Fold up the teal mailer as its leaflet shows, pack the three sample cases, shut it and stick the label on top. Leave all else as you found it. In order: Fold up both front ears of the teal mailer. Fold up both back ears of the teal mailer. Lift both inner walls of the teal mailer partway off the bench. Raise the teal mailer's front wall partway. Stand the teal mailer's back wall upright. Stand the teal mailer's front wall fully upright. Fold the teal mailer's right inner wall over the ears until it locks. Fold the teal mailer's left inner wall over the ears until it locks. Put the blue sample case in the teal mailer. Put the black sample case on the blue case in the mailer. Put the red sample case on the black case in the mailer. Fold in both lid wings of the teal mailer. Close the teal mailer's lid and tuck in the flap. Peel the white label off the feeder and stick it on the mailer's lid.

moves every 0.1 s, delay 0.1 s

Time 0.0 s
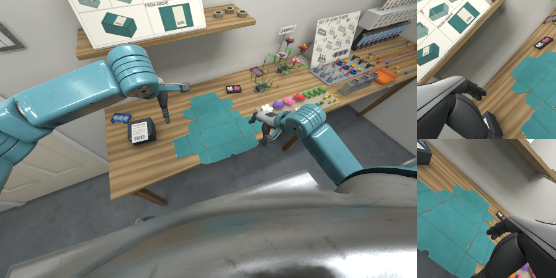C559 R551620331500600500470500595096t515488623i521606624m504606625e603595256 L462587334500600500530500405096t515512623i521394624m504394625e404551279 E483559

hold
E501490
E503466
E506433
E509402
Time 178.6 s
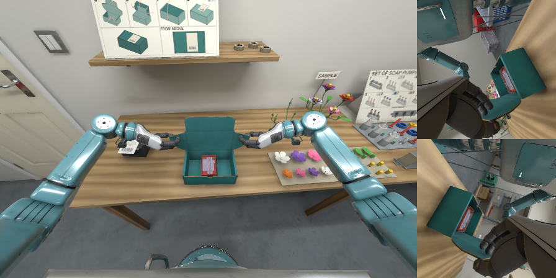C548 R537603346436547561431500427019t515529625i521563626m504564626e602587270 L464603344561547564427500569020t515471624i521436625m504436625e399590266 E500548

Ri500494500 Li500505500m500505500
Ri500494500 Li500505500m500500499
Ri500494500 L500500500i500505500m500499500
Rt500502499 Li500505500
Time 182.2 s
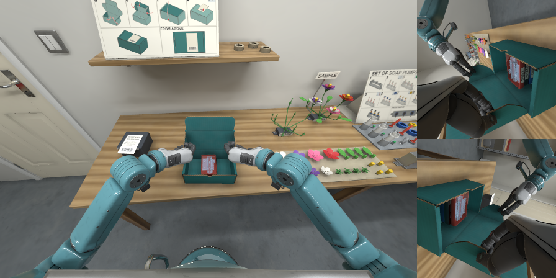C548 R524603335501547588400499501000t516540622i521551625m504552622e588607244 L478603334495547588400501494000t516462622i521451624m505449622e419610240 E500548

R495501500 L505500500500498501500
hold
L501500499500500500500i498526484m499504498
hold
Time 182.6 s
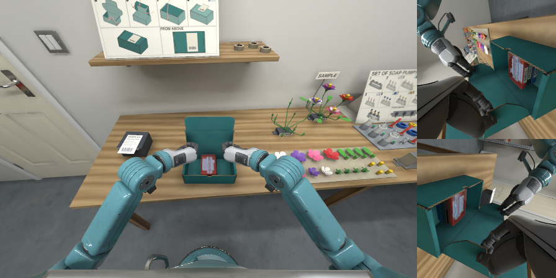C548 R522603335504547588400499505000t517540622i521551625m505552622e585608243 L479603334492547588400500491000t516461622i521450624m505449622e422611240 E500548

hold
R498503499500502499500 L499502501
R497505497500504499500 L498505501
R497508493500505500500 L499508497501499501500
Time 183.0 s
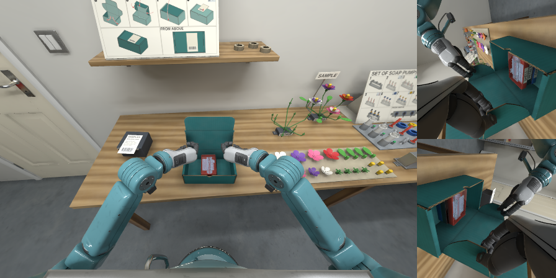C548 R522604335506546588400500507000t517540622i521551625m505552622e583609242 L479604334492547588400501491000t516461622i521450624m504449622e421611239 E500548

R498511490501505500500 L500510492502497501500t503470484i498527483m501503498
R499513488502504499500 L501512488502495501500
R499514488502504499500 L501513488502495500500
R499516488501504499500t503530484i497470482m500495498 L501515488502496500500
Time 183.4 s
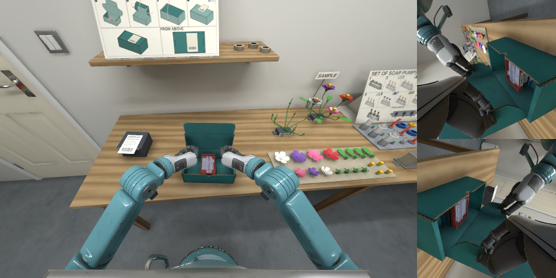C548 R522607331512544589401499513000t516540622i521551625m505552621e579611233 L479607330487544589401500486000t516461622i521450624m505449622e424612231 E500548

R499518488501503499500 L500517488501497501500
R499519489501502499500e494500476 L500517488501498501500
R500519490501501499500e496499479 L501517490501499501500m500502500
R500519491501500499500e499499482 L501517491502500501500
